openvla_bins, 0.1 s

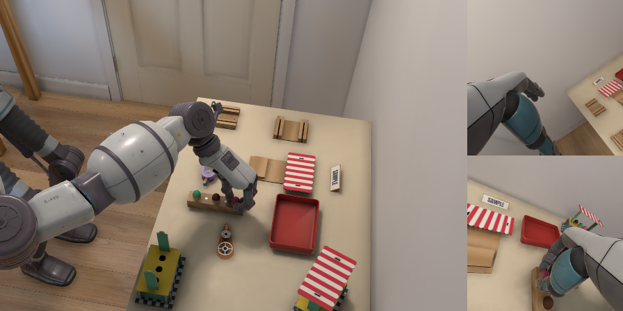R 7 106 1279, -2 66 75, 81 45 -37, 14, tips 21 39 154, 30 74 155, 5 72 155. L 70 -528 1281, -2 65 76, -97 -21 15, 119, tips 22 14 152, 30 -130 154, 6 -130 154. Base. Camera 1885, 2 -65 -76

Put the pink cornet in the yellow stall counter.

128 128 128 128 128 128 21 128 131 127 128 126 127 128 131 127 128 128 128 128 128 128 255 128 128 128 128 128 128 128 128 128 128 128 128
